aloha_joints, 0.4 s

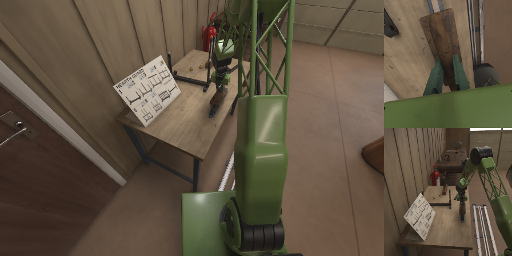R joints 1 38 111 -16 28 43, 815 -47 858, 7 -13 -99, -51 -86 7, 21. Torso joints 573. Base. Camera 15 190 1487, 62 -4 -78, -6 -100 0
[0.023, 0.665, 1.935, -0.271, 0.486, 0.747, 0.20, 0.573, 0.000, 0.000, 0.000]

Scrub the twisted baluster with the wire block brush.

[0.031, 0.679, 1.916, -0.260, 0.491, 0.728, 0.00, 0.572, 0.000, 0.000, 0.000]
